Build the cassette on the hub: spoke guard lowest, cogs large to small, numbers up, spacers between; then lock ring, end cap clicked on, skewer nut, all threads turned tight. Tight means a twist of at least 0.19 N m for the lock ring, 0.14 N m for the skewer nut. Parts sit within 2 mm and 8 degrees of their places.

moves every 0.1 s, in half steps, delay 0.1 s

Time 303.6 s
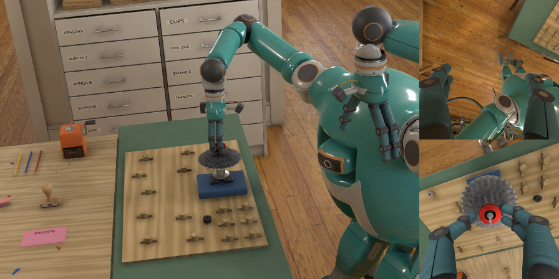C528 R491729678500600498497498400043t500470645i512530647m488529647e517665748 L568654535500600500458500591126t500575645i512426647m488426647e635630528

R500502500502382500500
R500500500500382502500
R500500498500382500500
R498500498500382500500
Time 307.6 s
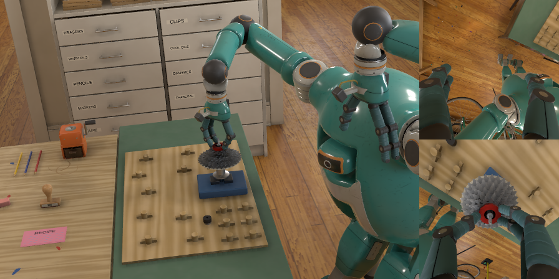C528 R491729677499600502437498578029t500477645i512524647m488522646e514665747 L568654535500600500458500591126t500575645i512426647m488426647e635630528

R498498500500570500500t500499500i500501500m500501500
R498498500500540500500t500498500i500502500m500502500
Rt500498500i500503500m500503500
Rt500497500i500504500m500503500
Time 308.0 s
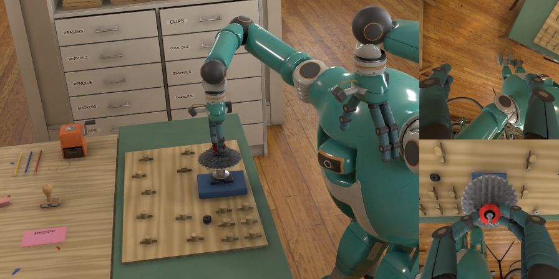C528 R491729677500600502488498599034t500474645i512526647m488524646e514666746 L568654535500600500458500591126t500575645i512426647m488426647e635630528

Rt500497500m500503500
hold
R502500500500474500500t500498500m500502500
R502500500500426500500
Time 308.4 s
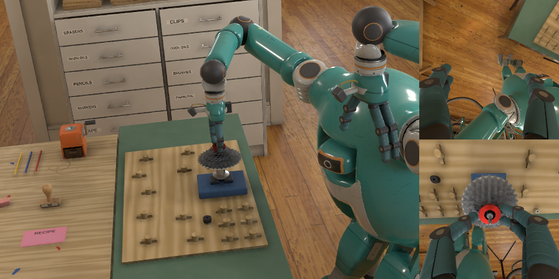C528 R491729677500600502489498599040t500471645i512529647m488527646e514666746 L568654535500600500458500591126t500575645i512426647m488426647e635630528

R502500500500394502500m500501500
R502500502500384502500t500499500m500501500
R500500502500382500500
R500500502500382500500
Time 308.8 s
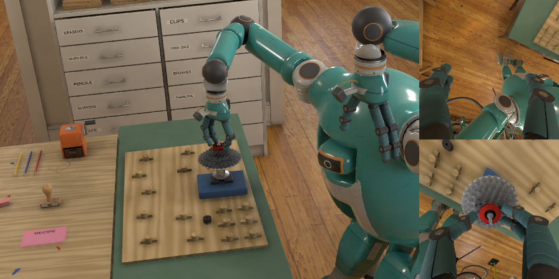C528 R491729677498600501427498568042t500470645i512530647m488529647e515665747 L568654535500600500458500591126t500575645i512426647m488426647e635630528

R500500502500382500500
R500500502500382500500
R500500502500382500500
R500500502500384500500
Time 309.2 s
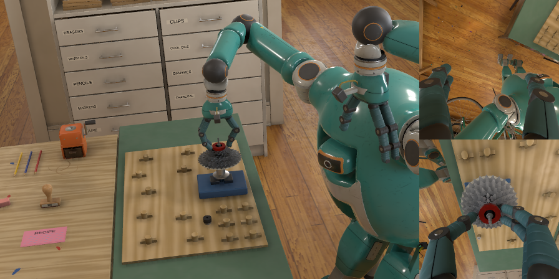C528 R491729677498600500401498485043t500470645i512530647m488529647e516665748 L568654535500600500458500591126t500575645i512426647m488426647e635630528

R498500502500382500500
R498500500500382500500
R498500500500382500500
R498500500500382502500
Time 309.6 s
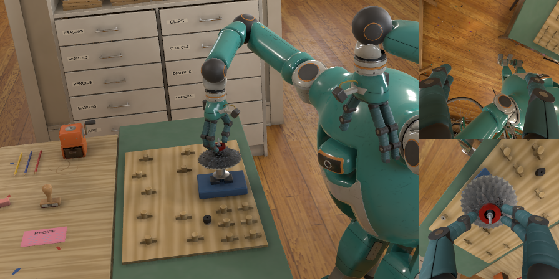C528 R491729678499600498450498413043t500470645i512530647m488529647e517665748 L568654535500600500458500591126t500575645i512426647m488426647e635630528

R498500500500382502500
R500500500500382500500
R500500500500382500500
R498500498500384500500e495496495
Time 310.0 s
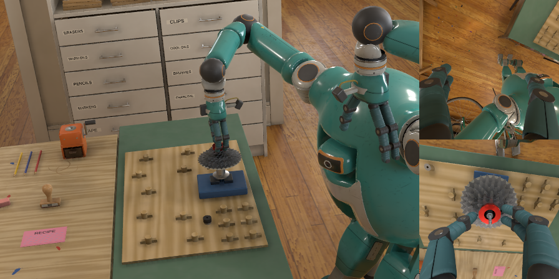C528 R491729677501600498537498407043t500470645i512530647m488529647e516665748 L568654535500600500458500591126t500575645i512426647m488426647e635630528

R498500498500382500500
R498500498500378502500
R500502500500382500500
R500500498500384500500
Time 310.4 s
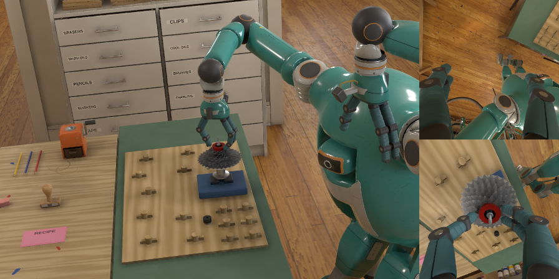C528 R491729677502600499596498471043t500470645i512530647m488529647e515665747 L568654535500600500458500591126t500575645i512426647m488426647e635630528

R500500498500382502500
R502500498500382502500
R502500498500398500500t500508500i500490499m500492500
R500500500500426500500t500502500i500497499m500498500
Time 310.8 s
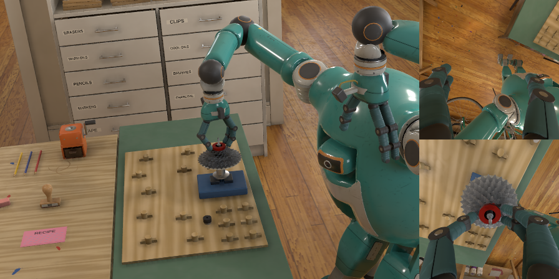C528 R491729677502600501582498557043t500470645i512530647m488529647e514666746 L568654535500600500458500591126t500575645i512426647m488426647e635630528

R500500500500456500500t500510497i500490497m500492498
R500500500500482500500t500499500i500499500m500495500
Rm500500501
Rt500509498i500492498m500494498
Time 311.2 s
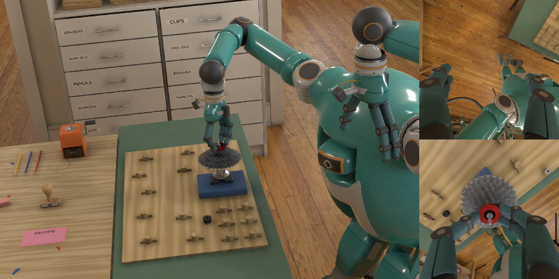C528 R491729677501600502556498583033t500475644i512525646m488524646e513666746 L568654535500600500458500591126t500575645i512426647m488426647e635630528

Rt500520493i500484495m500485495
R500500500500526500500t500518494i500485495m500486495
R498500500500574500500t500517494i500484495m500486496
R498500502500606500500
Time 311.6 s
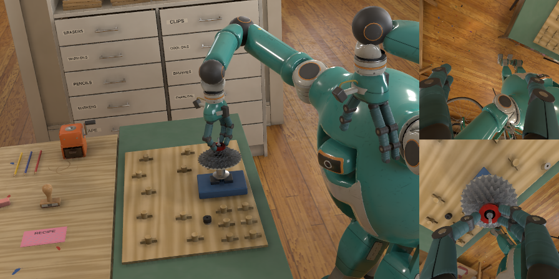C528 R491729677502600501568498573030t500477644i512524646m488522646e514666746 L568654535500600500458500591126t500575645i512426647m488426647e635630528

R498500502500616500500
R500500502500618500500t500518494i500484495
R500500502500618500500t500519493i500483495m500485495
R500502502500618498500t500522492i500481494m500484495
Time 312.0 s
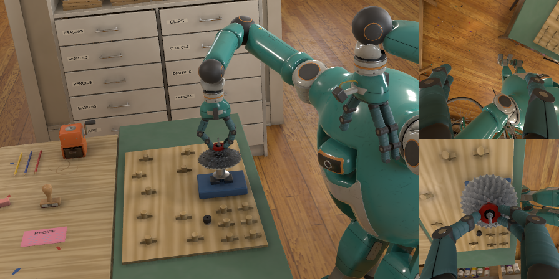C528 R491729677501600500600499494029t500477644i512524646m488522646e515666747 L568654535500600500458500591126t500575645i512426647m488426647e635630528

R500502502500618498500t500524490i500479493m500482494
R502500502500618498500
R502502502500618500500t500521491i500481493m500484494
R504504503500618498500t500516494i500484495m500488496
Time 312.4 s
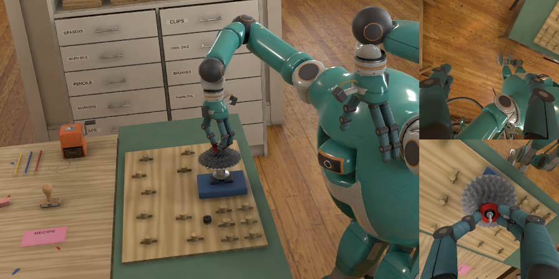C528 R491728677501600498557498418020t500483643i512520645m488519645e516665748 L568654535500600500458500591126t500575645i512426647m488426647e635630528

R503506505500618498500t500513495m500488496
R504506503500618498500t500514495i500486496m500487496
R504506501500618498500t500515495
R504506501500618498500t500516494i500485495m500486495
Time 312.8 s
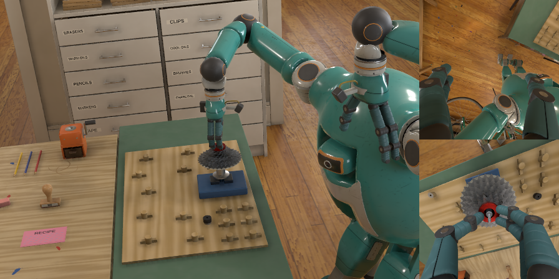C528 R491728677499600498471498404020t500482643i512520645m488518645e517665748 L568654535500600500458500591126t500575645i512426647m488426647e635630528

R504508501500616498500
R504508499500616500500t500518492i500484494m500485494
R504508499500618500500
R505508497498618500500t500519492i500482494m500483494
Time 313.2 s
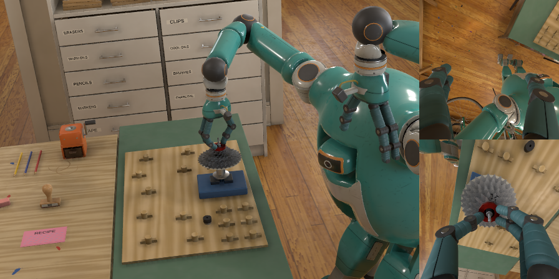C528 R491728678498600500407498462020t500483643i512520646m488519646e516665748 L568654535500600500458500591126t500575645i512426647m488426647e635630528

R503508496498618500500e497496495
R501506496498618498500
R501508496500618498500
R501508494500618500500
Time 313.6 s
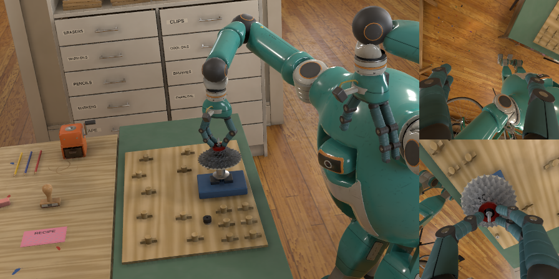C528 R491728678499600501413498549020t500482644i512520646m488518646e516665747 L568654535500600500458500591126t500575645i512426647m488426647e635630528

R499508496500616500500
R499508496500602500500t500516493i500485495m500486495
R499508496500576500500t500505498i500495498m500496498
R496508497498544500500t500492501i500506500m500507500
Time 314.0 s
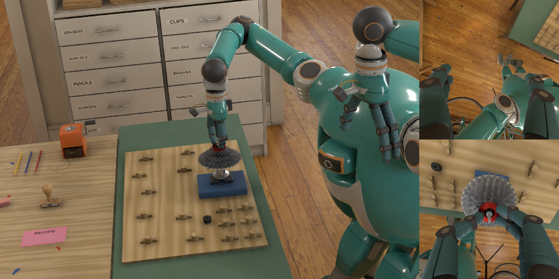C528 R491728677499600502476497597020t500482644i512520646m488518646e514665746 L568654535500600500458500591126t500575645i512426647m488426647e635630528

R498508498498518500500t500487502i500510501m500511501
R498506498500504500500t500485502i500511501m500512501
R498506498t500483503i500509501
Rt500488502i500503500m500503500
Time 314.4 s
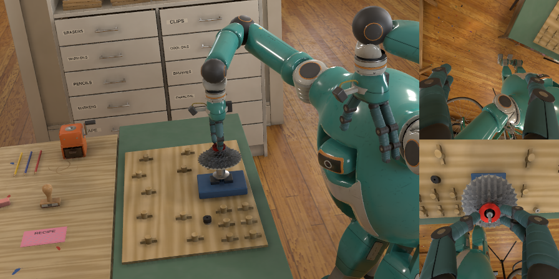C528 R491729677500600502489498599039t500472645i512529646m488529647e514665746 L568654535500600500458500591126t500575645i512426647m488426647e635630528

Rt500498501i500500501
R502500500500492500500t500503500i500499500m500499500
R500500500500454500500
R500500502500412500500
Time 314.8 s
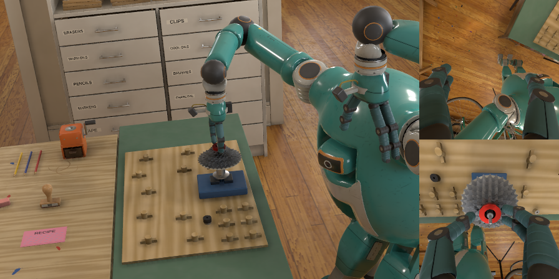C528 R491729677500600502482498598046t500468646i512530647m488530647e514666746 L568654535500600500458500591126t500575645i512426647m488426647e635630528

R502500502500394500500
R502500502500392502500
R500500500500392502500
R500500500500390500500
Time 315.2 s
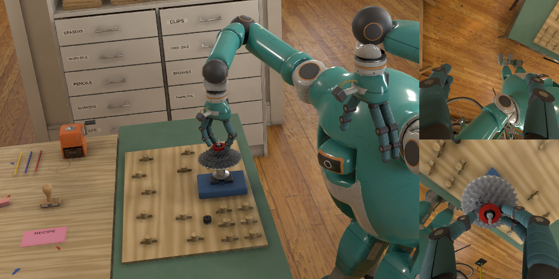C528 R491729677498600501417498556044t500469646i512530647m488530647e515665747 L568654535500600500458500591126t500575645i512426647m488426647e635630528

R500500502500390500500
R500500502500392500500
R500500502500390500500
R500500502500390500500
